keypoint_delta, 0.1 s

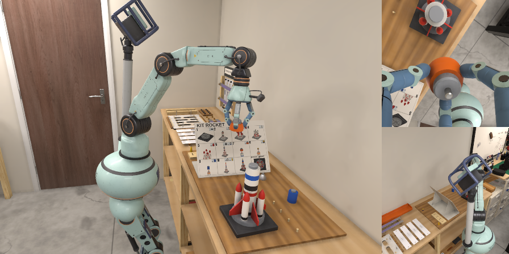R 186 320 930, -4 99 -11, -97 -7 -25, 44, tips 0 -31 145, 25 15 145, -26 15 145. Base. Camera 1595, 1 34 94, 100 -2 0

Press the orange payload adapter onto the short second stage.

R526542464487499489515501503t500528487i465479477m535479477
